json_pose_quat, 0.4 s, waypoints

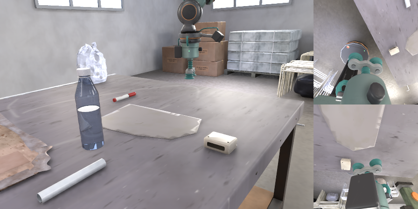R 507 -531 162, -1 1 -100, -34 -94 -1, 40. L 522 -88 353, 0 0 -100, 0 -100 0, 40. Camera 674 204 317, -7 -95 -31, -100 9 -3
{"right": {"position": [0.507, -0.531, 0.162], "rotation": [0.004, -0.985, 0.175, 0.005], "gripper": 0.040}, "left": {"position": [0.522, -0.088, 0.353], "rotation": [0.000, 1.000, 0.000, 0.001], "gripper": 0.040}}

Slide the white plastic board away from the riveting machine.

{"right": {"position": [0.608, -0.559, 0.069], "rotation": [0.001, -0.955, 0.297, 0.002]}, "left": {"rotation": [0.000, 1.000, 0.000, 0.000]}}
